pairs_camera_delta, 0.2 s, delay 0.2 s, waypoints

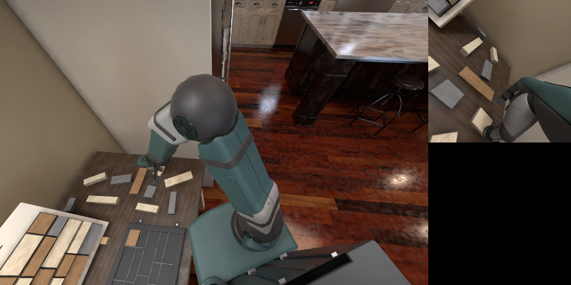R -282 118 743, 6 43 90, -96 -23 18, 34, tips 15 13 124, 15 80 125, 6 44 74. Base. Camera 1573, 0 -60 -80

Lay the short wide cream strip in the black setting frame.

position x=+1 y=-15 z=+22 rotation rx=+2.0 ry=+0.4 rz=-0.3 grip=-1 thumb thumb_x=+0 thumb_y=+0 thumb_z=+0 index index_x=+0 index_y=+0 index_z=+0 middle middle_x=+0 middle_y=+0 middle_z=+0 | base forward=+1 left=+0 turn_left=+0.0
